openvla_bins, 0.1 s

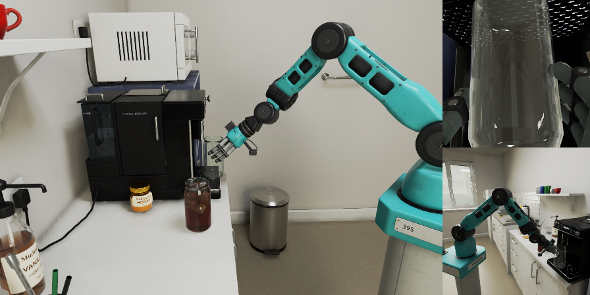R -16 16 1144, -75 58 33, -15 34 -93, 67, tips 0 -43 121, 19 35 123, 0 39 123, -19 39 123. Camera 533, -1 -94 -33

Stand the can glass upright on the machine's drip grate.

127 128 128 128 128 128 126 128 128 128 128 128 128 128 128 128 128 128 128
